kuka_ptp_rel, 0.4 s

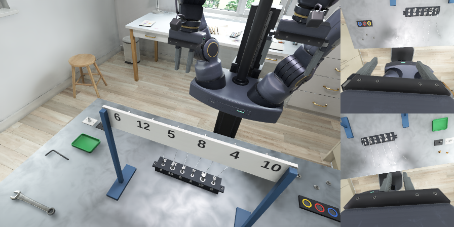R joints 28 10 58 99 -31 79 32, 406 -162 1148, 16 1 -99, 5 -100 0, 30. L joints -34 6 -1 89 -17 96 32, 352 133 1217, 0 0 -100, 0 -100 0, 110. Torso joints 532. Camera 959 78 1466, -67 -34 -66, -48 88 4

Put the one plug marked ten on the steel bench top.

R: PTP_REL {A1 -6.44, A2 12.81, A3 -4.29, A4 3.19, A5 -15.92, A6 -11.93, A7 10.41}
L: PTP_REL {A1 -0.04, A2 -0.05, A3 0.03, A4 -0.08, A5 0.00, A6 0.13, A7 0.04}
